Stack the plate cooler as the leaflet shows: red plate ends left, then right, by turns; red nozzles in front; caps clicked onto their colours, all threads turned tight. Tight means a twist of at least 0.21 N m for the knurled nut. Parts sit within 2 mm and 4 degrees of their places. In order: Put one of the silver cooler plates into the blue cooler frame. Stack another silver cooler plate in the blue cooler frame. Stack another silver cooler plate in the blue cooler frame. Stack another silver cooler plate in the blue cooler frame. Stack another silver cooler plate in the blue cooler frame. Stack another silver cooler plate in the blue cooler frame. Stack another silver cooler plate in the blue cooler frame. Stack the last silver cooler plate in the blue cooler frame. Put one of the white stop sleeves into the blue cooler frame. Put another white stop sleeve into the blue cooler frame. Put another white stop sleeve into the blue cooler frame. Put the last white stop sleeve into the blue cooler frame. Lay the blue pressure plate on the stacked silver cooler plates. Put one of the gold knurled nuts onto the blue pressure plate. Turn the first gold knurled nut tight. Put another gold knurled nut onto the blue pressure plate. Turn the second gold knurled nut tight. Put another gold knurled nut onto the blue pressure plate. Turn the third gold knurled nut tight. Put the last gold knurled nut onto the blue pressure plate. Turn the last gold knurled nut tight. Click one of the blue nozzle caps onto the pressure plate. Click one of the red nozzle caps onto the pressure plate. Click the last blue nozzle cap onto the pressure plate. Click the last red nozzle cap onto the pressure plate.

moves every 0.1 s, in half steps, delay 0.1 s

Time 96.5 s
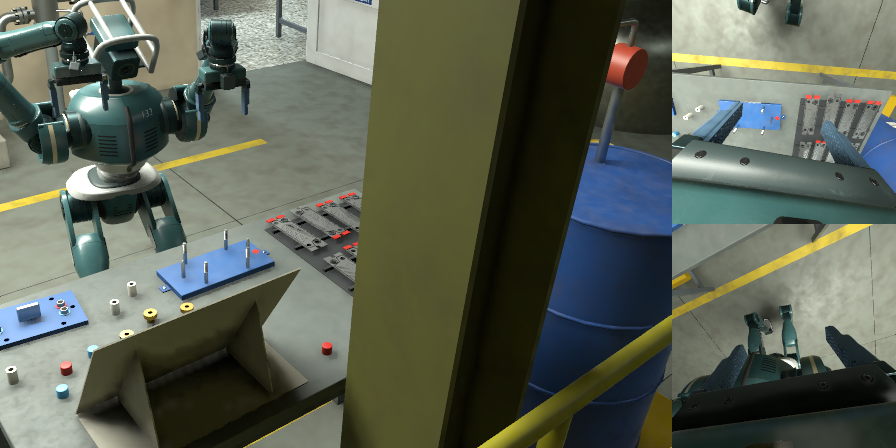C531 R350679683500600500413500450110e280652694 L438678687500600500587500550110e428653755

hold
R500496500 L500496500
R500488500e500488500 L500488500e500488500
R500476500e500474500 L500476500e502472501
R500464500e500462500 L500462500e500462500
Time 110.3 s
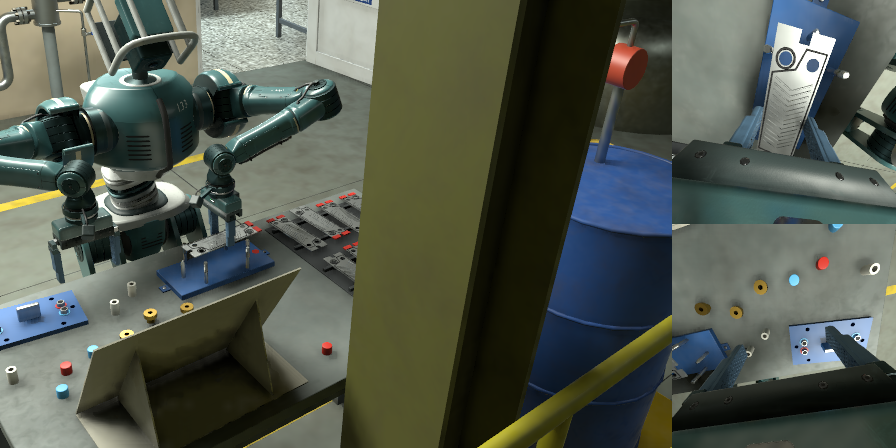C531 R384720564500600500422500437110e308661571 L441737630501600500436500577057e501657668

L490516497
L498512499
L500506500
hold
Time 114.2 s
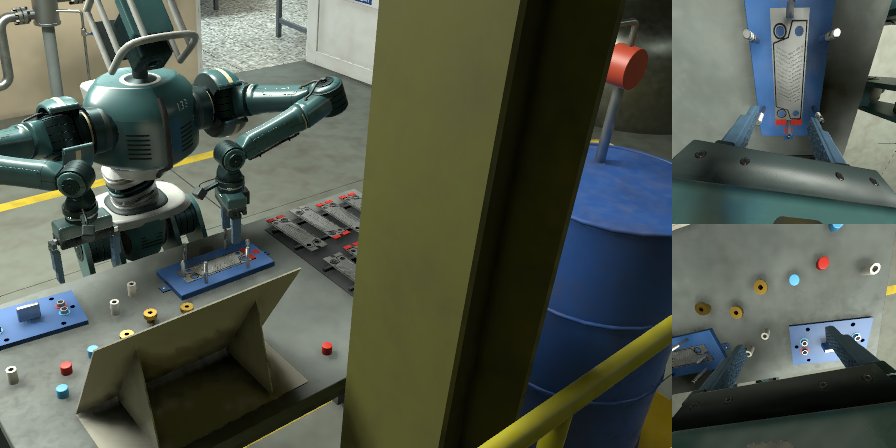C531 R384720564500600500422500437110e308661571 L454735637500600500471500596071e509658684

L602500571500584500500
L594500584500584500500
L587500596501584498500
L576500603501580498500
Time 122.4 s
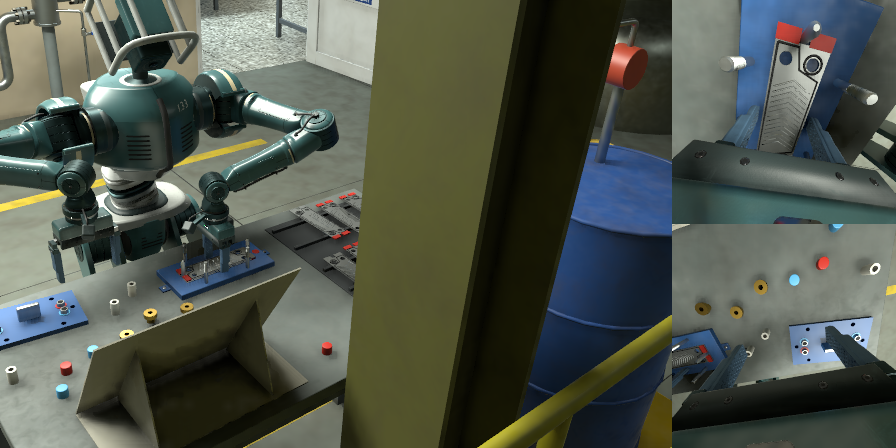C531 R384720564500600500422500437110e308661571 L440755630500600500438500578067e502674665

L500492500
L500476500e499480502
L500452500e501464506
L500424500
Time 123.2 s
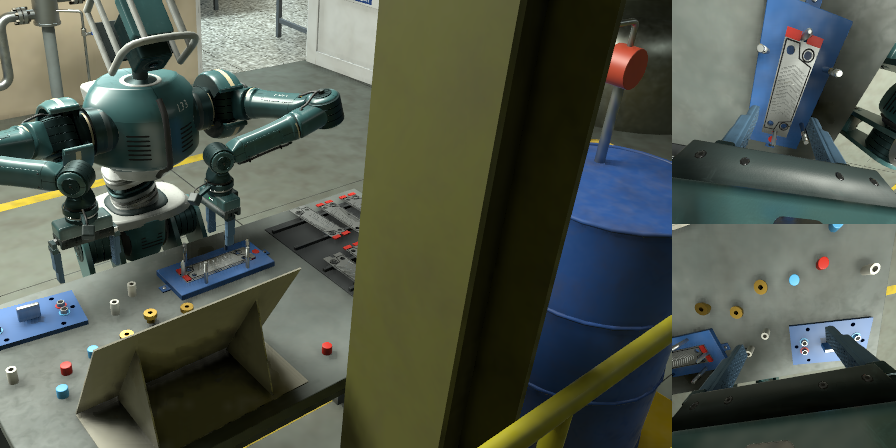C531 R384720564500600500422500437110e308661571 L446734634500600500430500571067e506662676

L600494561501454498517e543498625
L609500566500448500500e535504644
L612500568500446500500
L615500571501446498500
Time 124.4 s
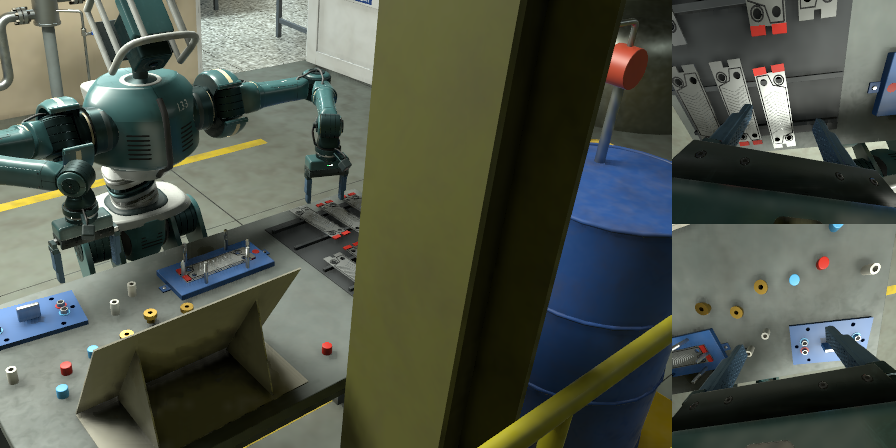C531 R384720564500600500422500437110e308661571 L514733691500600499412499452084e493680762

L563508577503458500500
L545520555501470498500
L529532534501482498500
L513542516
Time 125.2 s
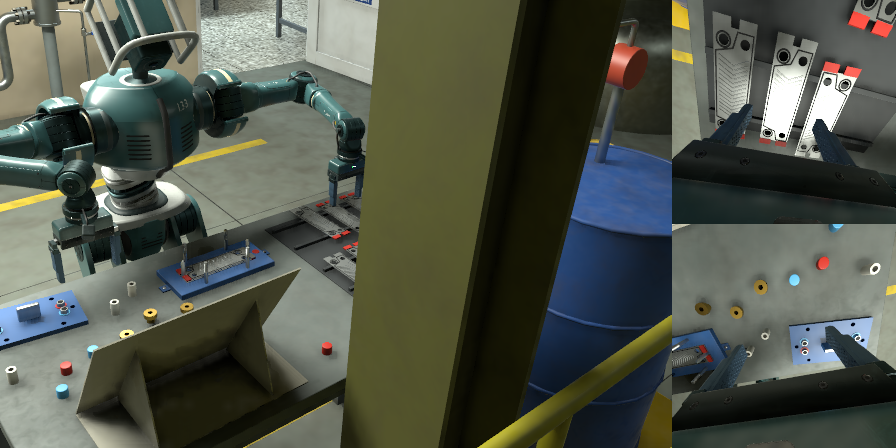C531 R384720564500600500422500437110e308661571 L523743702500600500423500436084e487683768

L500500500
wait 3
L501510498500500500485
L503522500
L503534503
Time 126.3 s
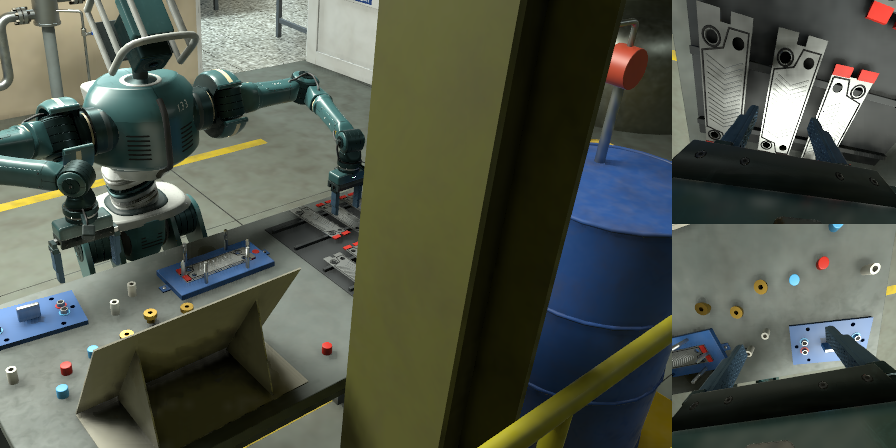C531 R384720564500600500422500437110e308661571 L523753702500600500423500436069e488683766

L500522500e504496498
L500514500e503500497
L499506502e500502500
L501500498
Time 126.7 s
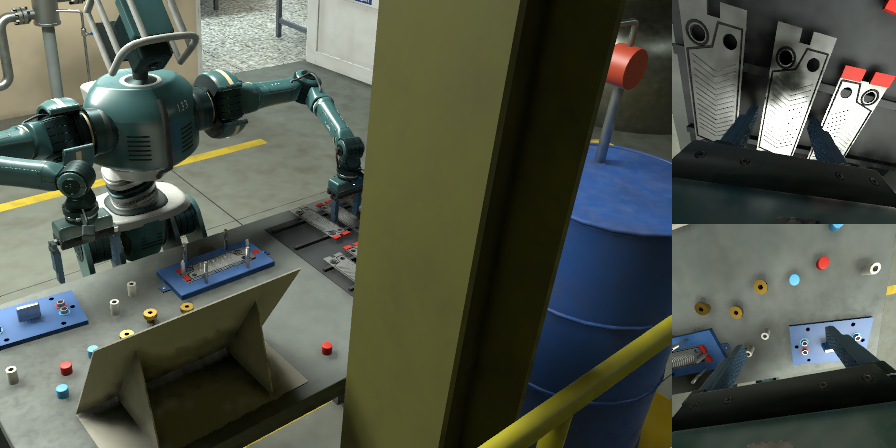C531 R384720564500600500422500437110e308661571 L524756702500600500423500436069e489683766

hold
hold
hold
L500500500500500500484
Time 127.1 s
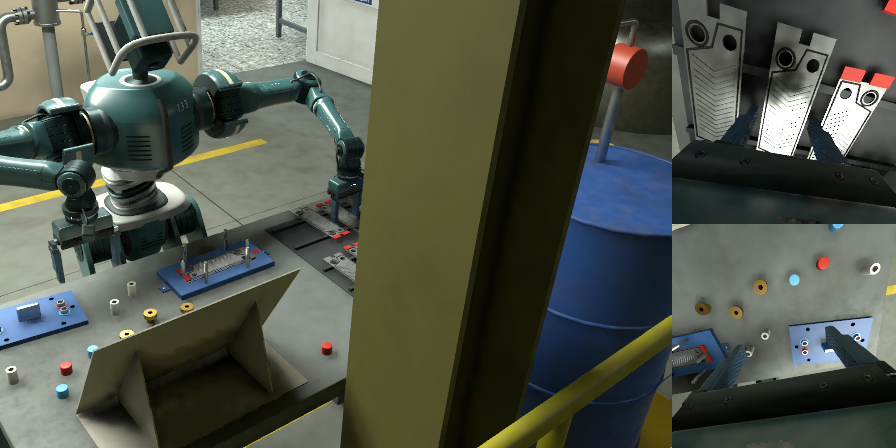C531 R384720564500600500422500437110e308661571 L524757702500600500423500436069e489683766

hold
hold
hold
L500492500
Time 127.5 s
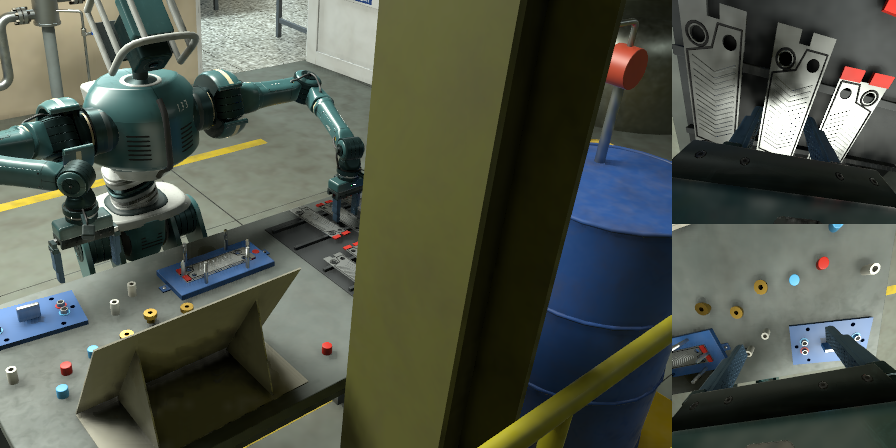C531 R384720564500600500422500437110e308661571 L524757702500600500423500436057e489683766

L500476500500500500495
L498454499500502500500
L494434495500504500500
L481434482500510500500
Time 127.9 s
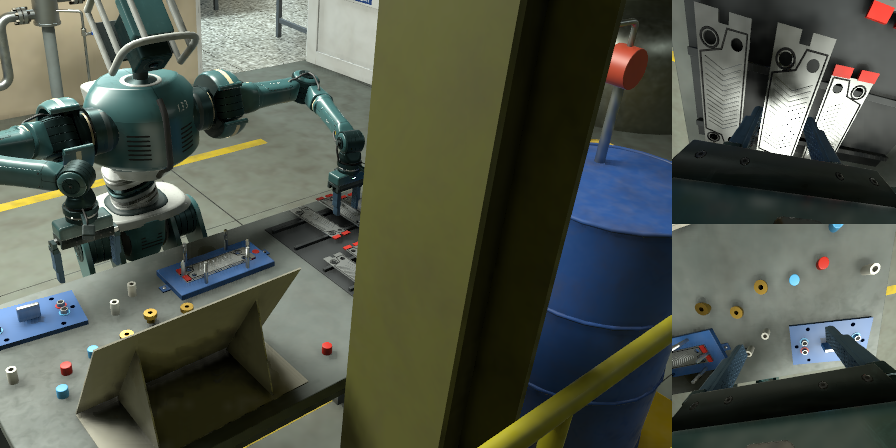C531 R384720564500600500422500437110e308661571 L523745701500600500422500438057e487683767

L461452466500522500500
L438472447500534500500
L414486428500546500500
L403492416500552500500
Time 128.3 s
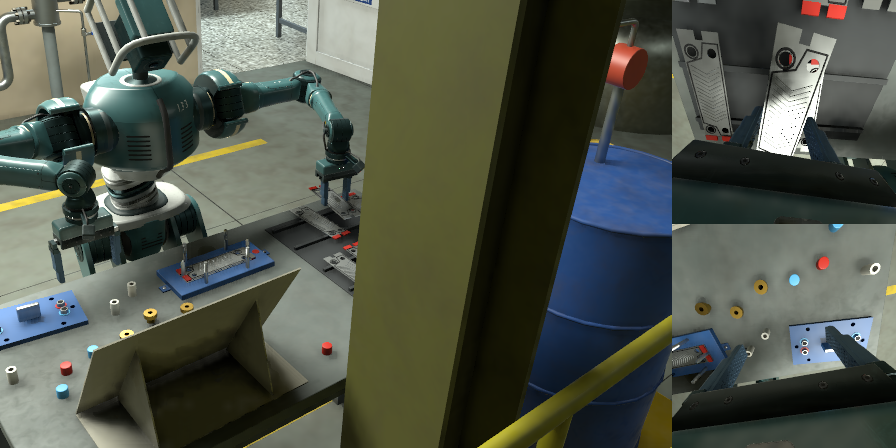C531 R384720564500600500422500437110e308661571 L510740690501600500409501458057e492681763

L399492412500556503500
L397492411500556503500
L397494411499556502500e568452382
L394494411499556502500
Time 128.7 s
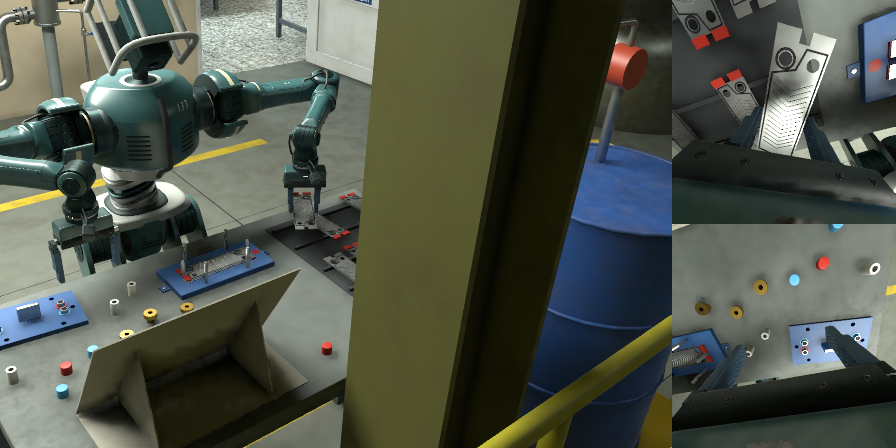C531 R384720564500600500422500437110e308661571 L485738669501600501400501505057e507673742

L397490411499556502500
L396492410499556502500
L396492410499556502500
L396494410499556502500e488474325
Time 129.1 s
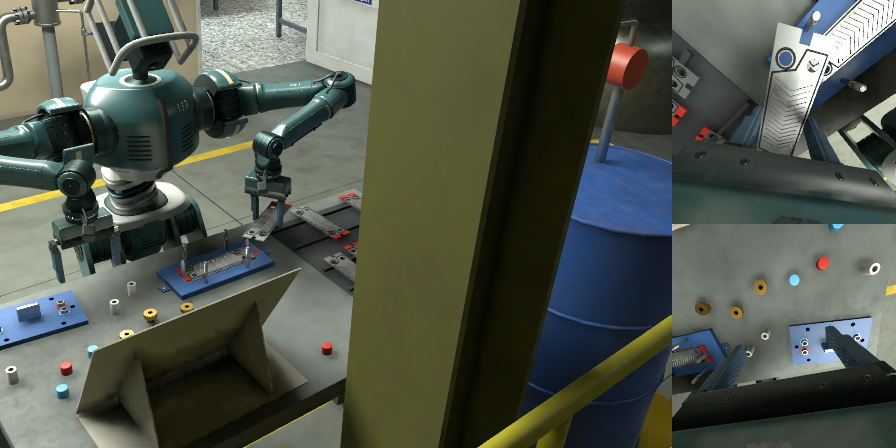C531 R384720564500600500422500437110e308661571 L465737652501600501409500541057e514664705

L397494408499556502500e464480329
L405494414499552502500e454488354
L419496429499544502500e453498387
L444502449499532502500e463502426
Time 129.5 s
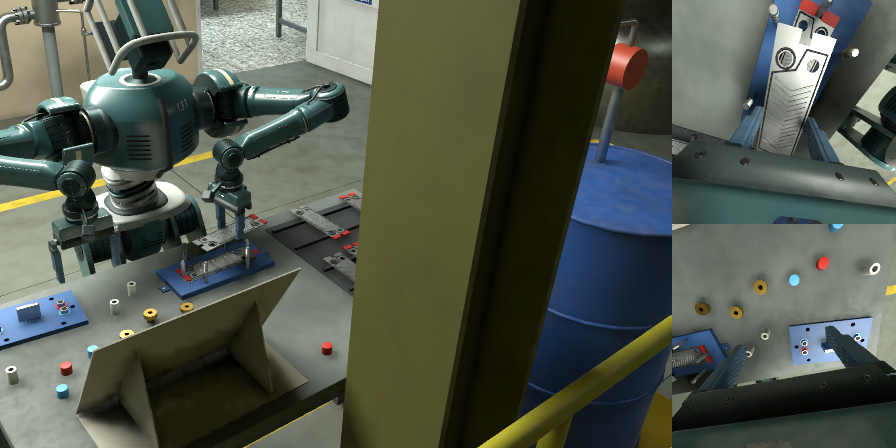C531 R384720564500600500422500437110e308661571 L442736633501600501433500575057e505661673

L466512469499518502500
L484518485499508502500
L495514493
L501510498
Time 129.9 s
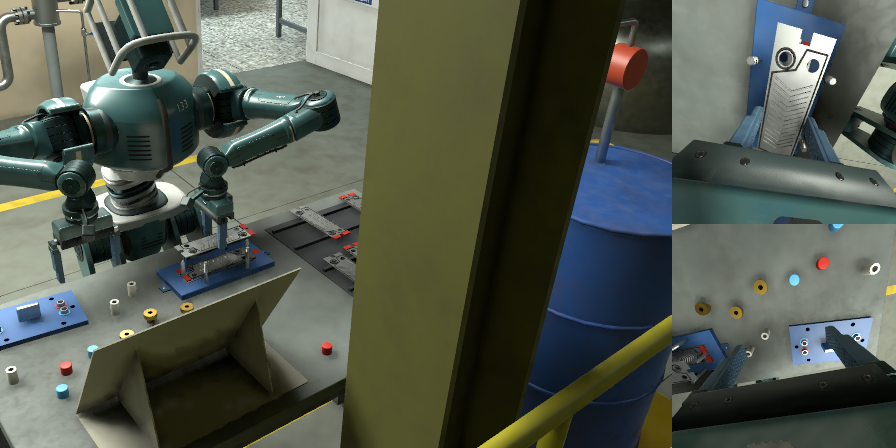C531 R384720564500600500422500437110e308661571 L439739630500600500438500578057e502663667

hold
hold
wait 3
L498504499
L500508497
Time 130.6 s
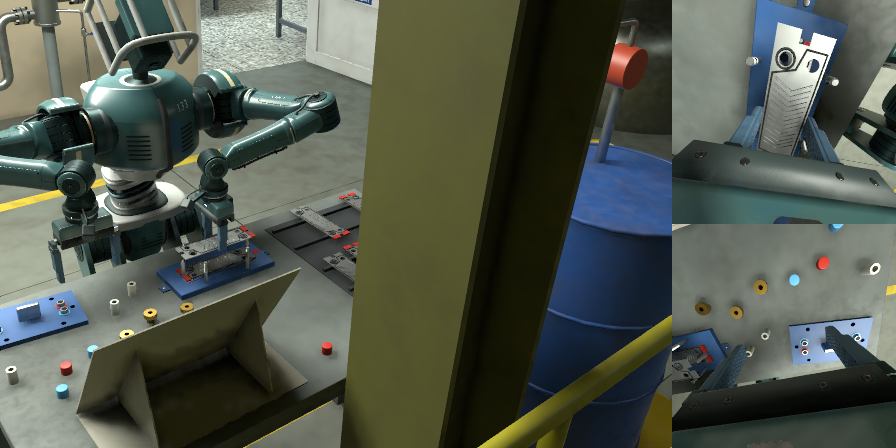C531 R384720564500600500422500437110e308661571 L439740630500600500438500578057e502663667

L501514498
L501518498
L500518500
L500518500
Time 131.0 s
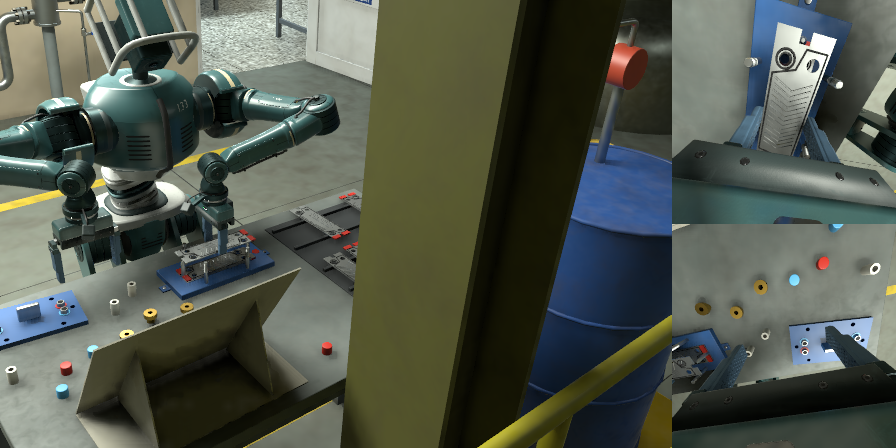C531 R384720564500600500422500437110e308661571 L439744630500600500438500578057e502665666

L500522500
L500528500
L500534500
L500536500
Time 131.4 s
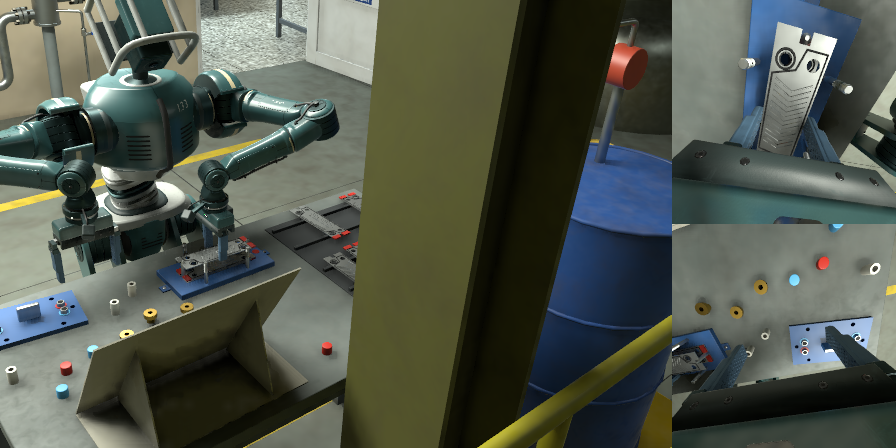C531 R384720564500600500422500437110e308661571 L440750630500600500438500578057e501669665

L500528500
L500516500
hold
hold
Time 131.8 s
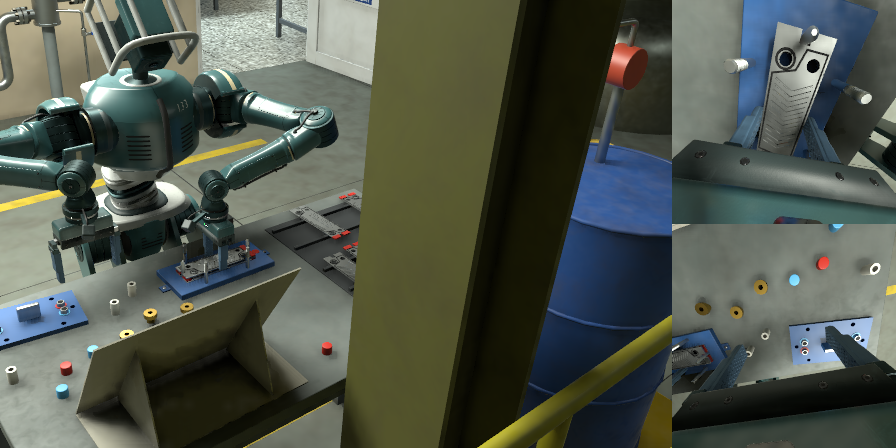C531 R384720564500600500422500437110e308661571 L440754630500600500438500578057e501672664

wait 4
L499500502
hold
hold
hold
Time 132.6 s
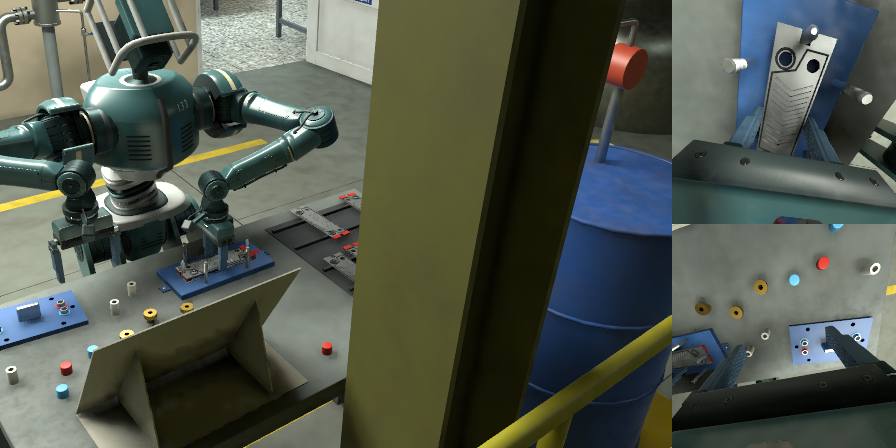C531 R384720564500600500422500437110e308661571 L439754630500600500438500578057e501672664

L500500500500500500510
hold
hold
hold
L500492500
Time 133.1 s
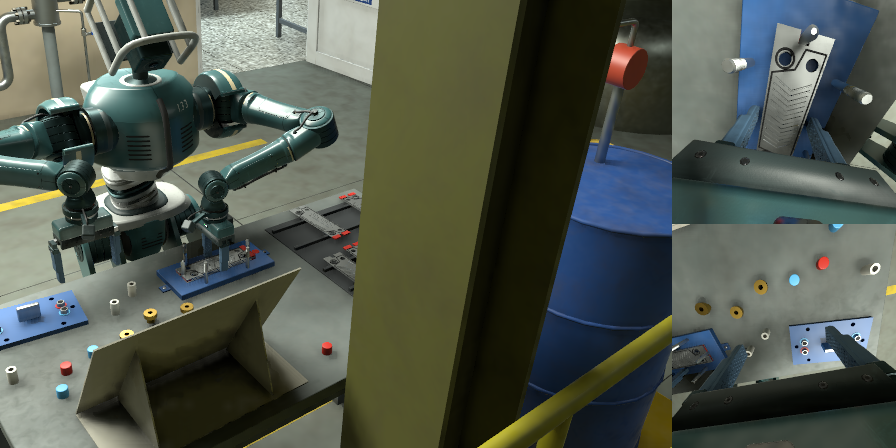C531 R384720564500600500422500437110e308661571 L439754630500600500438500578067e501672664

L500476500
L502452501500498500500
L503428503500496500500e505450517
L517426511500490500500
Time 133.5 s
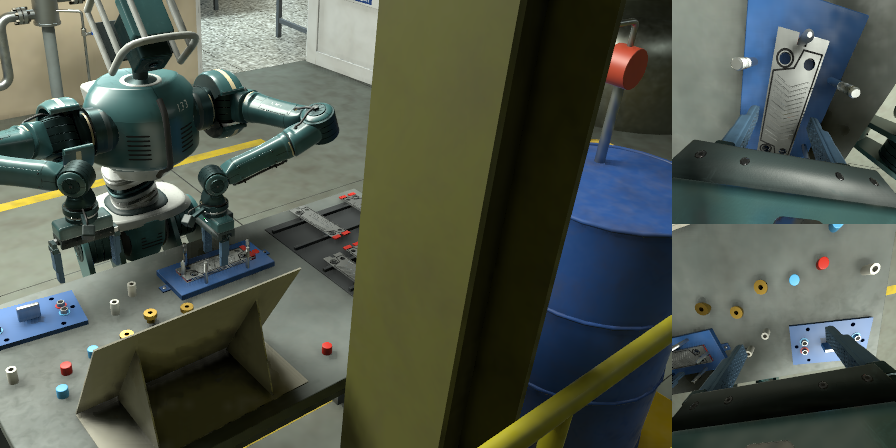C531 R384720564500600500422500437110e308661571 L440746630500600500437500578067e502665666

L538442523500478500500
L564466539500462500500
L589486555500446500500
L605498568500434500517
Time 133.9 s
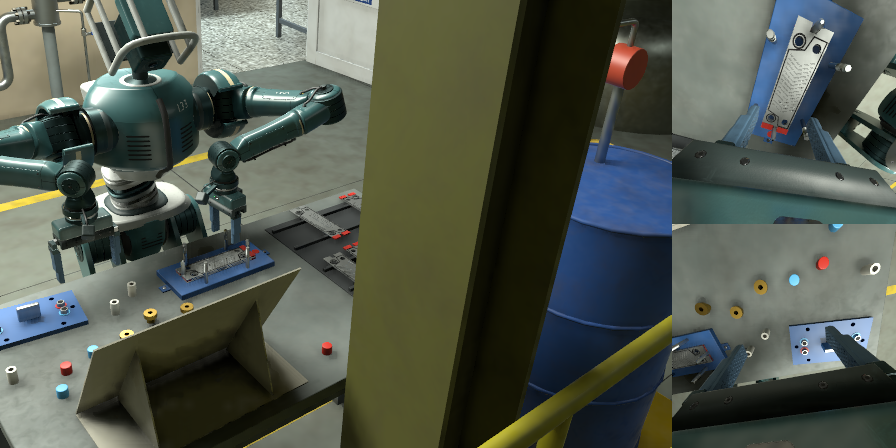C531 R384720564500600500422500437110e308661571 L453735638500600499418500557067e510661685

L611502573500430500500e530510653
L607500577501430498500
L601500585503430500500
L592502596503432500500
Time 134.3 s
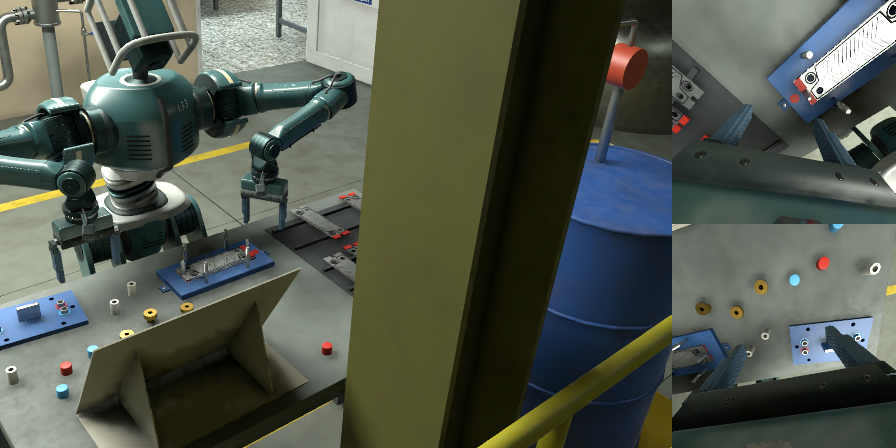C531 R384720564500600500422500437110e308661571 L474735653500600499401500514084e513665720

L585502605501432498500
L579500611501432498500
L575500610501432498500
L567504601501440498500
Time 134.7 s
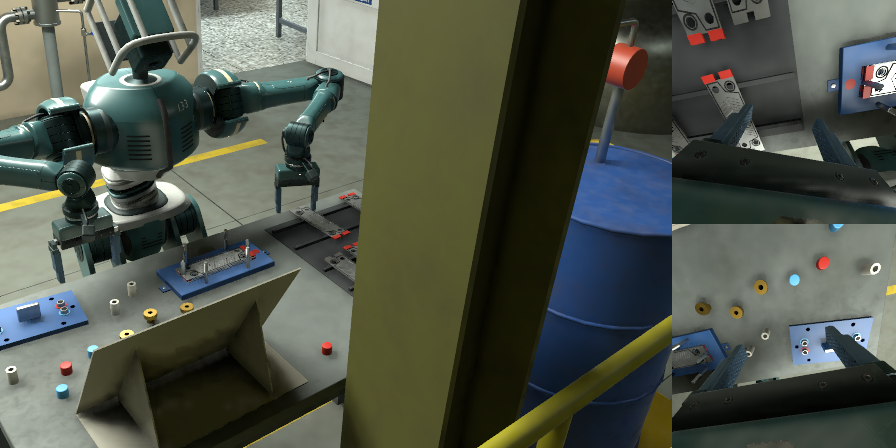C531 R384720565500600500422500437110e308661571 L494735679500600499410499456084e499677755

L555508584503452500500e428548578
L539516560503466500500e452530543
L523528532501480498500e474512523
L511532514501492498500e490500510
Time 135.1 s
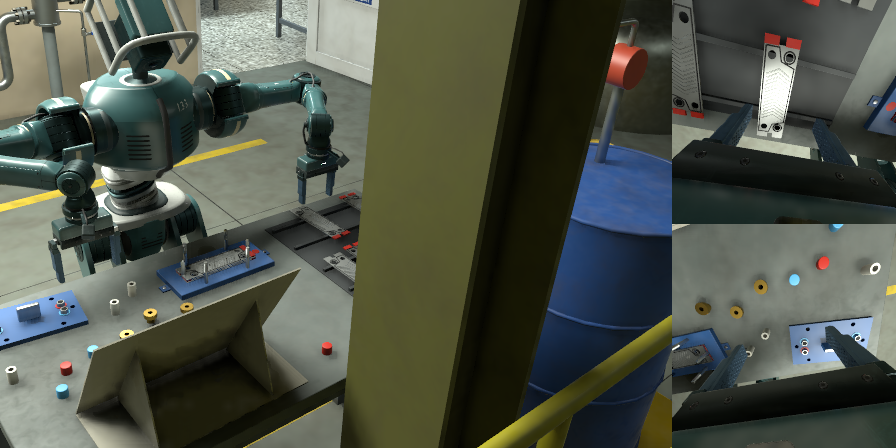C531 R384720564500600500422500437110e308661571 L502738692500600499424499434084e488684767

L506526505
L502516501
hold
hold
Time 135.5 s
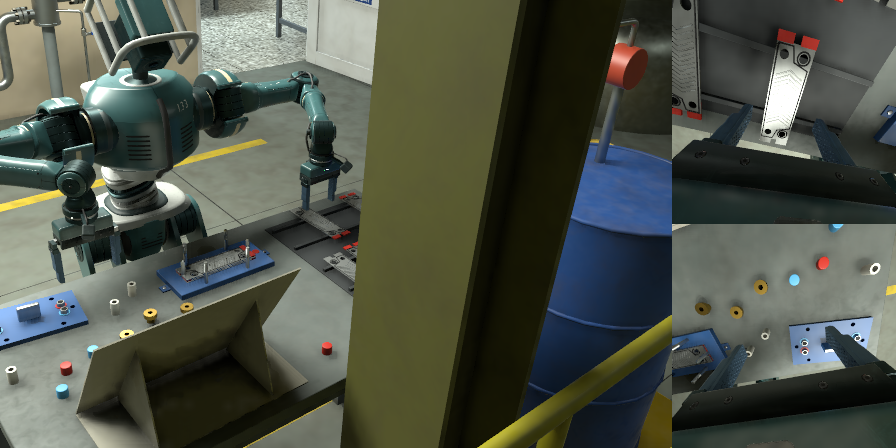C531 R384720564500600500422500437110e308661571 L503743693500600499426500433084e487683767

L501500498
hold
hold
hold
L500510500500500500485
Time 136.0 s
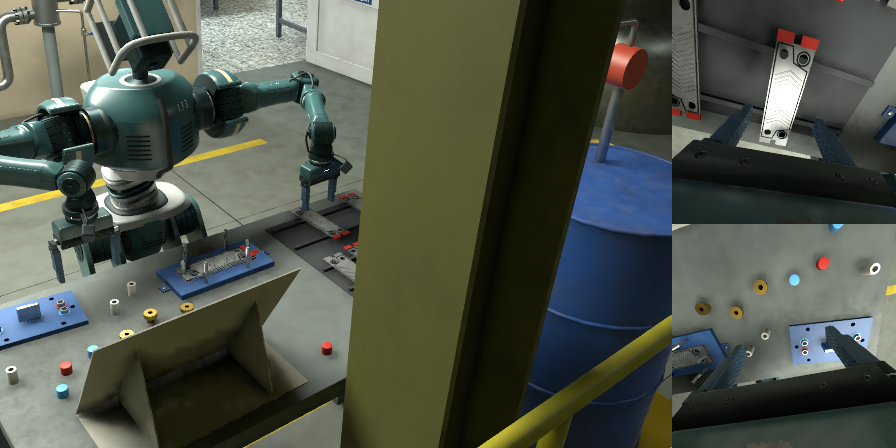C531 R384720564500600500422500437110e308661571 L503743693500600499426500433084e488683767

L503522500
L506534499502500501500
L507542498
L507540498
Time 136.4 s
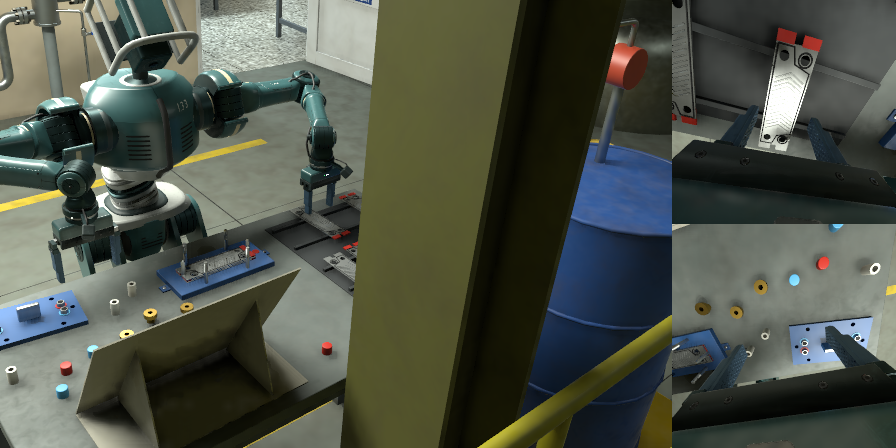C531 R384720564500600500422500437110e308661571 L504748693500600500426500433069e489682765

L503532500
L502526501
L500524500
L500514500501500498500
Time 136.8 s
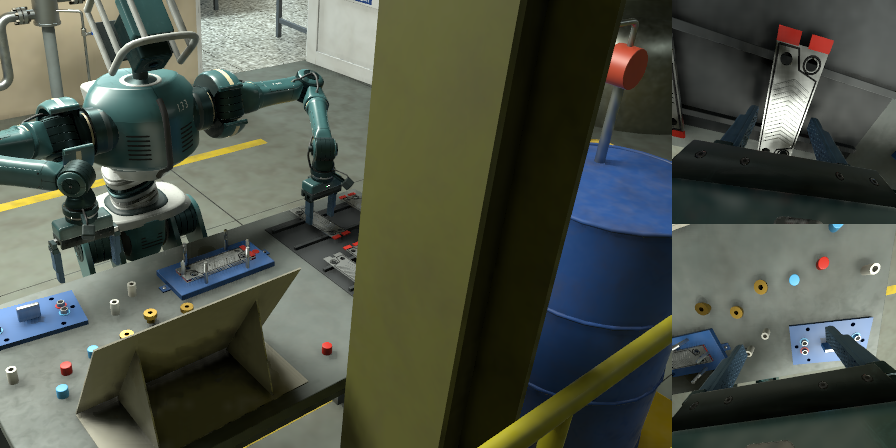C531 R384720564500600500422500437110e308661571 L505756693500600500426500433069e491681764

L500506500
hold
hold
hold
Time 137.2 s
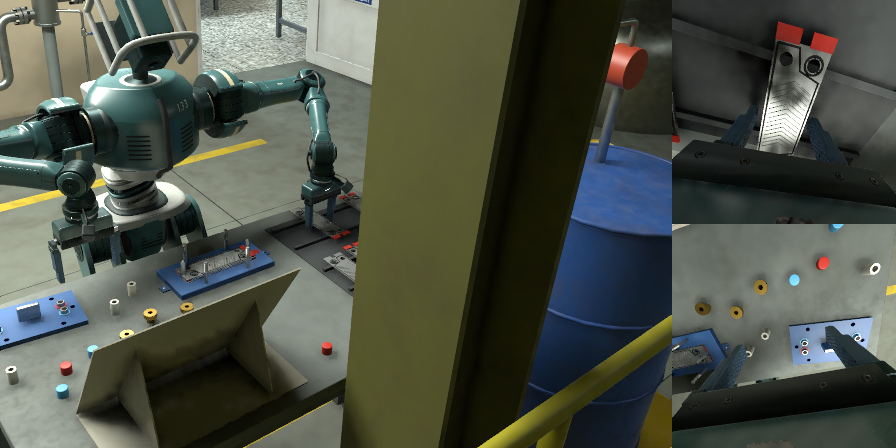C531 R384720564500600500422500437110e308661571 L505757693500600501426501433069e492681763

L500500500500500500484
hold
hold
hold
hold
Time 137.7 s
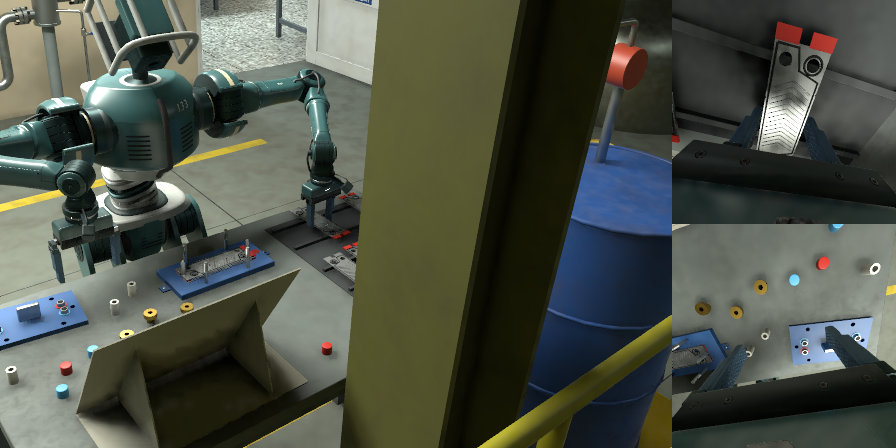C531 R384720564500600500422500437110e308661571 L505757693500600501426501433057e492681763

hold
L500492500500500500495
L500476500
L498454499500502500500
L495432493500504500500
L486432479500512500500
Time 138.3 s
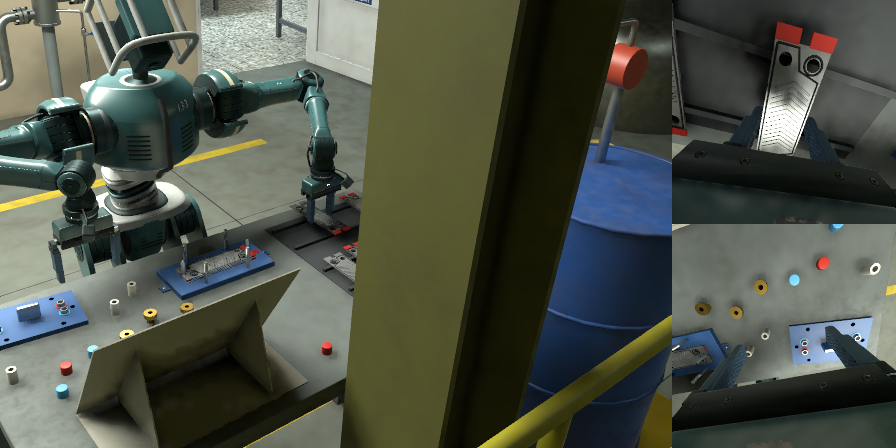C531 R384720564500600500422500437110e308661571 L505750692500600501425501434057e490681765

L471450456500526500500
L456470431500540500500
L440484409499554502500
L428490395499562502500
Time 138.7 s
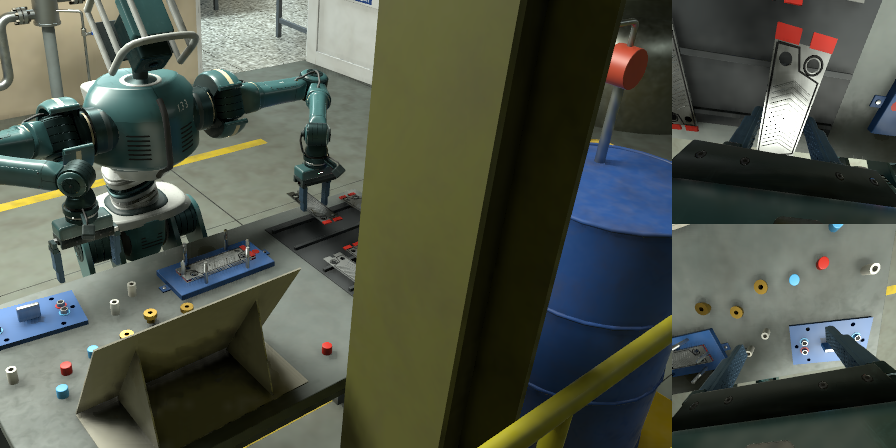C531 R384720564500600500422500437110e308661571 L497740681501600500412501453057e501677753

L423492388500566500500e574450349
L418492392499568502500e557450342
L413490401499568502500e534460342
L401492409499568502500e515470336
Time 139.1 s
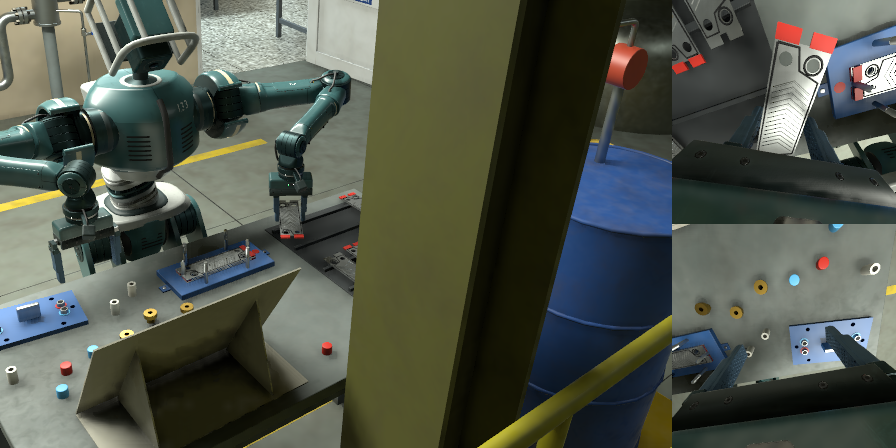C531 R384720564500600500422500437110e308661571 L477738655501600501400501508057e514667718

L394492418499570502500e498476344
L389492425499570502500e480482347
L388492429499568502500e464488352
L400494436499560502500e457492375
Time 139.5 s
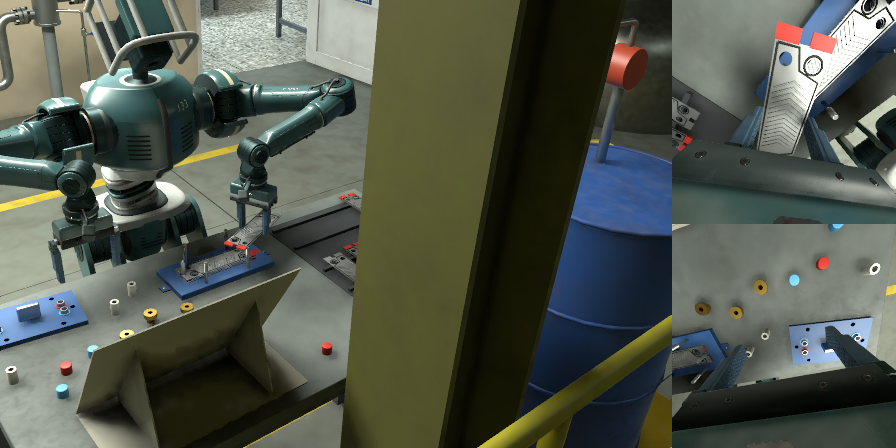C531 R384720564500600500422500437110e308661571 L456736640501600501415500552057e510662684

L418498449499550502500e458496403
L445504466499534502500
L471512482499518502500
L489516491499508502500
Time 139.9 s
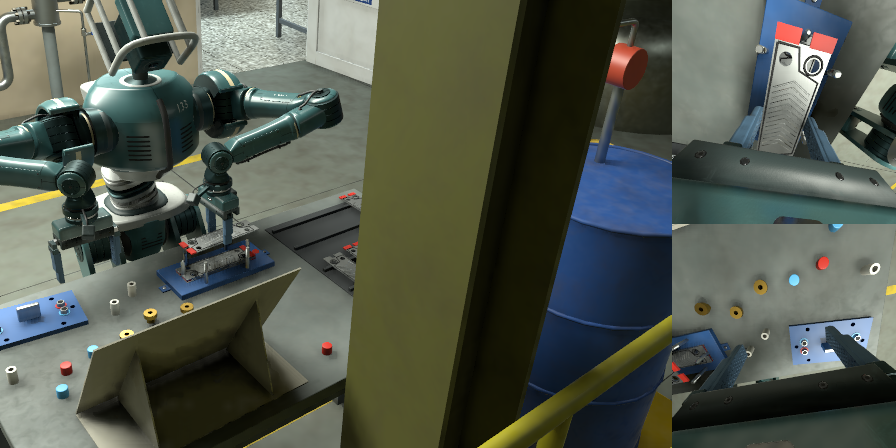C531 R384720564500600500422500437110e308661571 L440737631500600500436500577057e502663668

L497514497
L500508500
hold
hold
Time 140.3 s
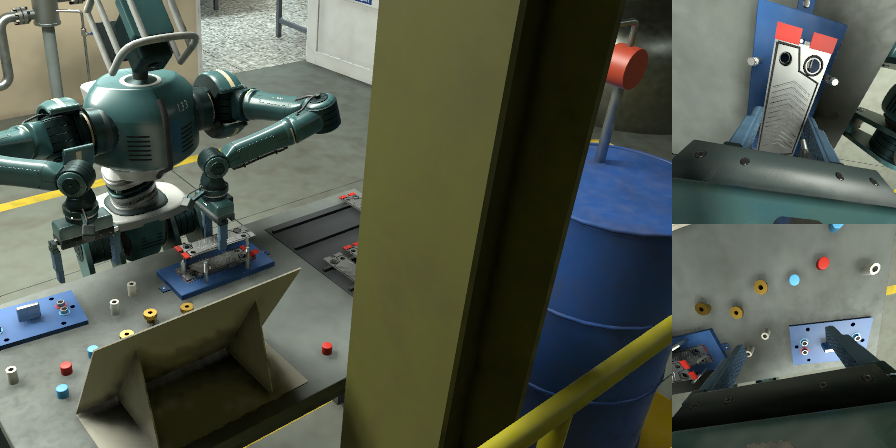C531 R384720564500600500422500437110e308661571 L440739630500600500438500578057e502664667

hold
L500500500
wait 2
L500506500
L500512500
L500516500
L501520498500498500500
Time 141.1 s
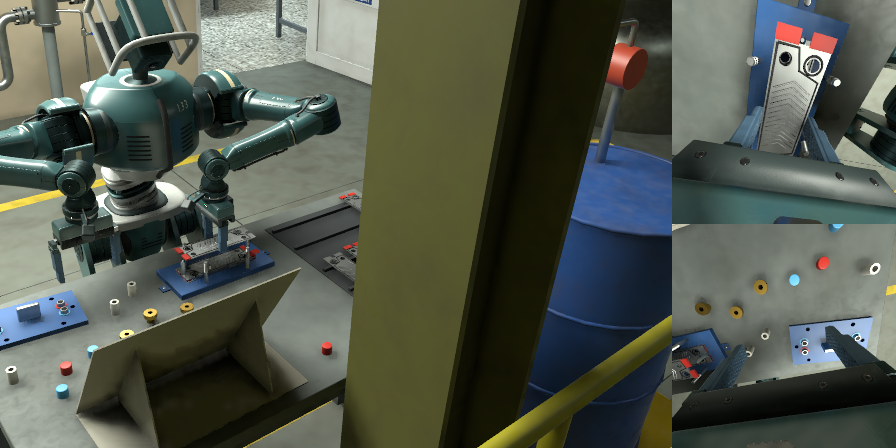C531 R384720564500600500422500437110e308661571 L440741630500600500438500578057e502665667

L501520498
L500520500
L500522500
L500528500
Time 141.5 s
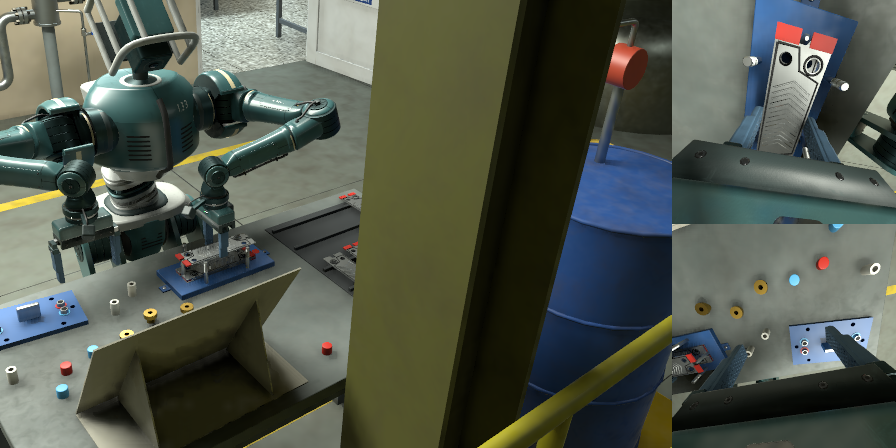C531 R384720564500600500422500437110e308661571 L440746630500600500437500578057e502668666

L500532500
L500532500
L500522500
L500512500
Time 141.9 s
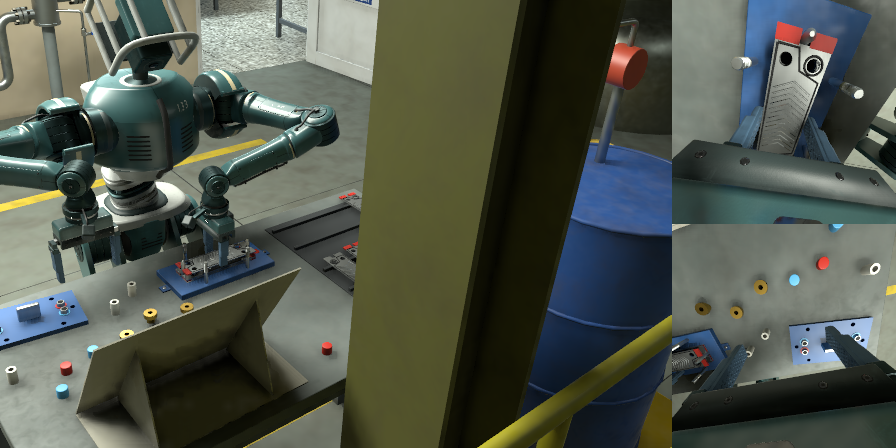C531 R384720564500600500422500437110e308661571 L440752630500600500437500578057e502672665

hold
hold
L500500500
hold
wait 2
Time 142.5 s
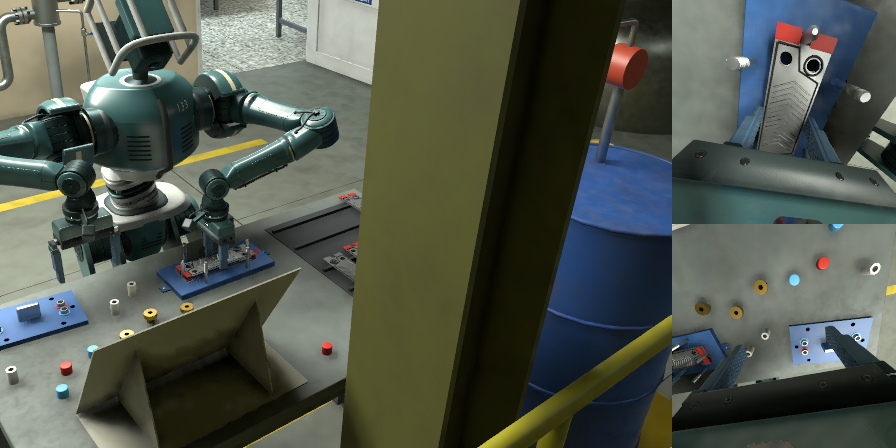C531 R384720564500600500422500437110e308661571 L440753630500600500437500578057e502673665

L500500500500500500510
hold
hold
hold
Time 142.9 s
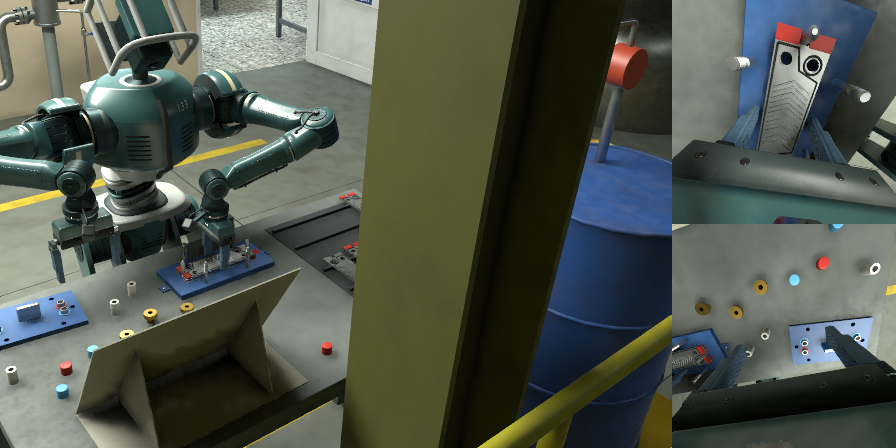C531 R384720564500600500422500437110e308661571 L440753630500600500437500578067e502673665

L500494500
L500482500
L500460500
L500432503
L508420509500496500500
